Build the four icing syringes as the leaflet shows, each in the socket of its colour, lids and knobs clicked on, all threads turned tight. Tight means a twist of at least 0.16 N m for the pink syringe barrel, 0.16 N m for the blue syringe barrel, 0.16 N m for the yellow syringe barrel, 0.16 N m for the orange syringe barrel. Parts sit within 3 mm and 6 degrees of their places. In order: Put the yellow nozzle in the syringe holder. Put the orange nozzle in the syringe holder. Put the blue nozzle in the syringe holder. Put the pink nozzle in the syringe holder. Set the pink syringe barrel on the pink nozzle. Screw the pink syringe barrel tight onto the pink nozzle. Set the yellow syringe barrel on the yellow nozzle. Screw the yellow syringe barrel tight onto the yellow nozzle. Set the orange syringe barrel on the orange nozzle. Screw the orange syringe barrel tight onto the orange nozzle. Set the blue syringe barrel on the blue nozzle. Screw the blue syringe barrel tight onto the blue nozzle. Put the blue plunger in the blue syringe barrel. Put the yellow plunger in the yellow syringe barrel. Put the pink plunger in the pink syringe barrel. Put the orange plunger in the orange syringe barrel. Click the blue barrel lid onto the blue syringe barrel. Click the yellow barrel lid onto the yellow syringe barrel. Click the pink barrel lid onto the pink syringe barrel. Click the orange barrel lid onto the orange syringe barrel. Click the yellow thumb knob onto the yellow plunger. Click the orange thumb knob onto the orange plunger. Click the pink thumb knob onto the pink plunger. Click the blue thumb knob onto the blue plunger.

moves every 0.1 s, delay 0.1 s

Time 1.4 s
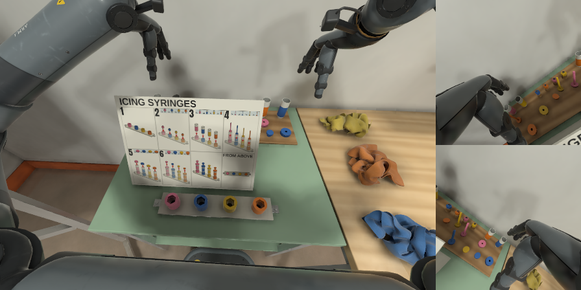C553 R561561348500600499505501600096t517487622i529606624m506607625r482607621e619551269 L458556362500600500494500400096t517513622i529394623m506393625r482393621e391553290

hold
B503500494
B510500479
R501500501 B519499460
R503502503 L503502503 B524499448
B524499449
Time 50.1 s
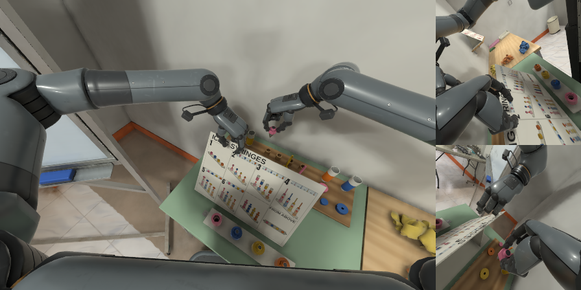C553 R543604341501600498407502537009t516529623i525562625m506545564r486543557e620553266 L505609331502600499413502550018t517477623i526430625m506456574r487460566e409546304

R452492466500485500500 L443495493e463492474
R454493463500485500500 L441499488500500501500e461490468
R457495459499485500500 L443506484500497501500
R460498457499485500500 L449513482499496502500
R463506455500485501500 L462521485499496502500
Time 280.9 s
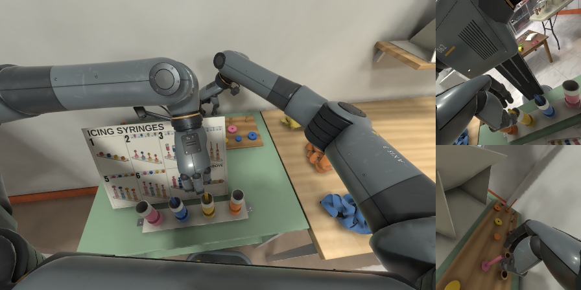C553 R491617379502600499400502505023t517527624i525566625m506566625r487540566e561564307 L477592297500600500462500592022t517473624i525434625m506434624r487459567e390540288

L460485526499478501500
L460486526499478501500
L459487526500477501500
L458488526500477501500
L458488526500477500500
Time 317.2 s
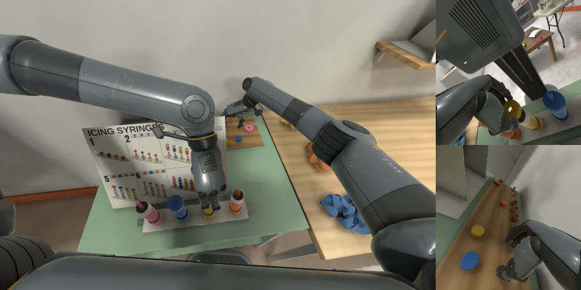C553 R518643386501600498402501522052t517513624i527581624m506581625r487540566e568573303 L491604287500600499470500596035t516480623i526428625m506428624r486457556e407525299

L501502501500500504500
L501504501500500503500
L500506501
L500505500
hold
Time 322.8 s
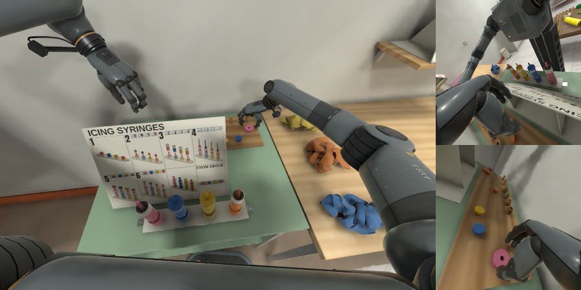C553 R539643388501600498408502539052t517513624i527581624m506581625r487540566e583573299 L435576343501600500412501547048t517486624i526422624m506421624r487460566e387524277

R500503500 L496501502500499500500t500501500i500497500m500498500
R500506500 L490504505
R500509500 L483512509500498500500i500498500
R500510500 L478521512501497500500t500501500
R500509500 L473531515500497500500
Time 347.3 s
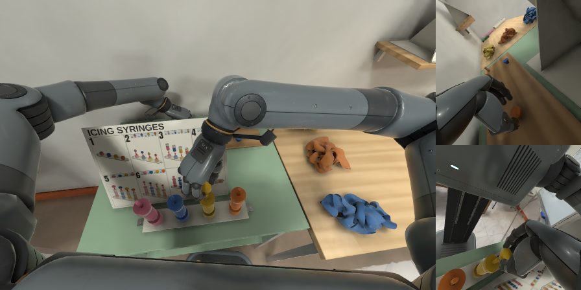C553 R493598288502600499431501427021t517526623i525564624m506564624r486542556e593552297 L461638376501600500401501487039t517481624i526426625m506426624r487460567e407551303

R500511500
R500509499
R500507499
R500505500
hold
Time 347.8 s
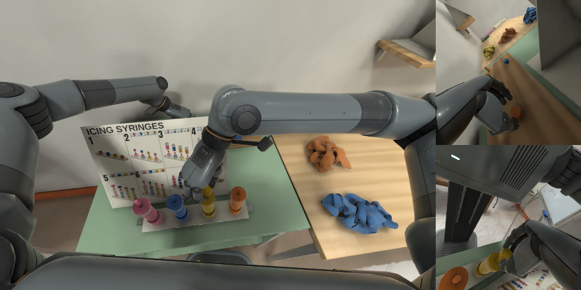C553 R493602288503600499431501427021t517526623i525564624m506564624r486542556e593553297 L461637376501600500401501487039t517481624i526426625m506426624r487460567e407551303

R500500500501500500500
hold
hold
R500503500t503522493i499490497m500489495
R500506500t504529489i499486495m500485493
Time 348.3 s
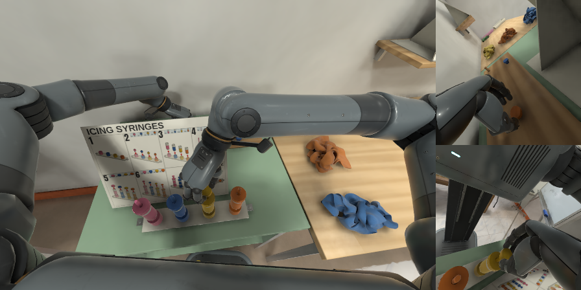C553 R493602288503600500431502427021t517526623i525564624m506564624r486542556e593553297 L461637376501600500401501487039t517481624i526426625m506426624r487460567e407551303

R500508500t504530489
R500508500t504531489i499485495m500484493
R500510500
R501512500
Rt503531488i499485495m500485494
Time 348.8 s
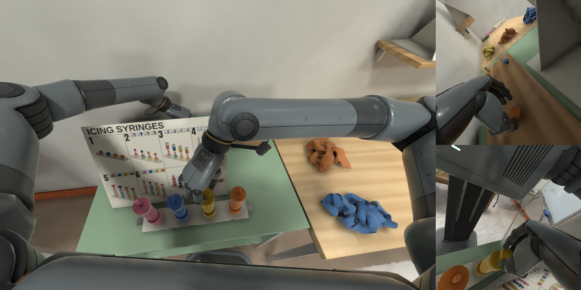C553 R492604289502600500431502427020t517527623i525564624m506563623r486542556e593554298 L461637377501600500401501487039t517481624i526426625m506426624r487460567e407551304

hold
R501511501
hold
R501510500t502524493i499488497m500489496 L500501501
R501505500t501508498i500496499m500496499 L500504501
R501500501t500499500i500501500m500501500 L500507501
R500499501t500499500m500501500 L500509500
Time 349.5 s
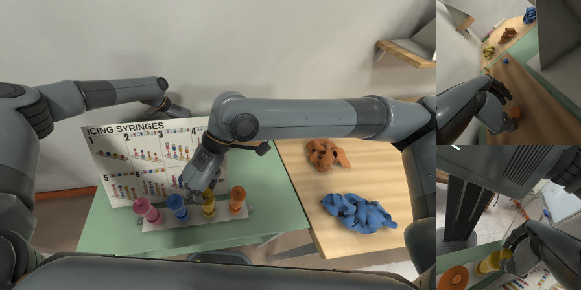C553 R493604288502600500431502427022t517525623i525564624m506563624r486542556e593554298 L461638376501600500401501487039t517481624i526426625m506426624r487460567e407552304

R500499500t500499500i500502500m500502500 L500510500
R500495499t500499500i500502500m500502500 L500508500
R502489500t500496500i500505500m500506500r500499502 L500506500t500497500i500503500m500502500
R508484503500501500500i500505500m500506500r500499505 L500504500t500495500i500505500m500504500
R515483506500502500500t500498500r500499505 L500502500i499505500
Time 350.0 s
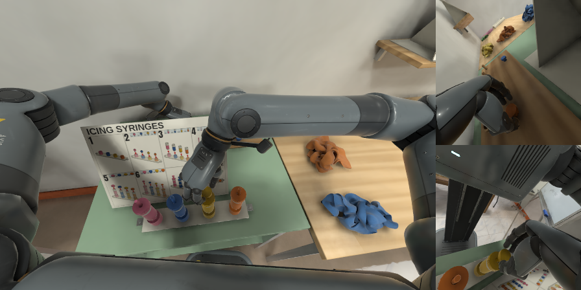C553 R493600288503600500431502427031t517522623i526569624m506569624r487542557e595552296 L461642376501600500401501487036t517480624i526427625m506427624r487460567e408555304

R527486509499504500500i500502500r500499506e525489482 Lt500496500i499505500m500504500e500499500
R540489513499506500500t500501500r500499505 Lt500496500i499505500m500504500
R548491516500507500500r500499504 Lt500496500i499506500m500504501
R552494518500508500500 Lt500496500i499506500m500504501
R554495519500508500500r500500501e531486457 Lt500501500i500500499m500505500
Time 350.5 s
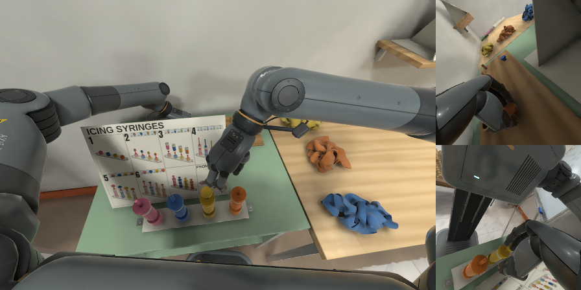C553 R515593296501600499423500436034t517521623i526572624m506572624r487540566e612547280 L461643376501600500401501487024t517475624i525435625m506434625r487460567e408555304

R554496519500508500500r500500501e526485457 Lm500506499
R554497519500508499500e520487460 Lt500497499i500504499m500501499
R554498520499508499500e515485463 Lt501488497i499507499m500503498r500500499
R554498520499508500500 L501495500t501482496i499509499m500505498r500500497
R554497520500508500500 L503488500500501500500i499508498m500506498
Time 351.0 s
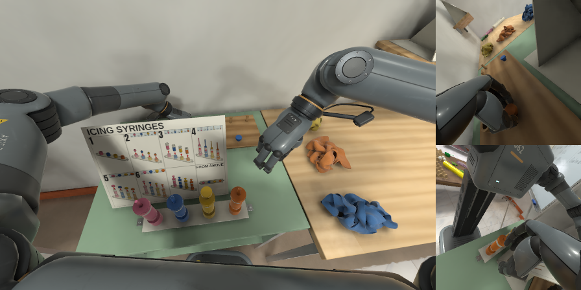C553 R545591306500600498414499449034t517522623i526572624m506572624r487540567e623539258 L461642376501600500401501487022t517474623i525436625m506436624r487460566e408554304

R553497519500508499500 L513483499500505500500i499509498r500500497
R551497518500507499500 L524480498500509500500i499510497r500500497
R544498515500506499500 L536478497500513500500r500500497e517492510
R535499512500505499500 L544478495499516500500e525492514
R525499509500504499500 L548478493499518500500r500500497
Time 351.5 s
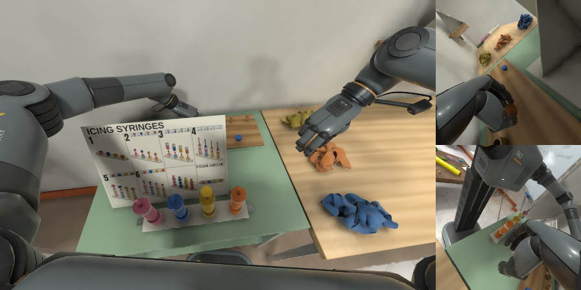C553 R568590314500600499409499459034t517522623i526572624m506572624r487540567e624535249 L474632375501600500400501503021t516474624i525436625m506436625r487460561e415550308

R517500506 L548479492500520500500
R508500503500501500500 L548480488500521500500
L547480485500522500500r500499498e535497511
L544480482500523500500t503483496i499510497m500507498e536494508
L542480479500524500500r500499499e535496507
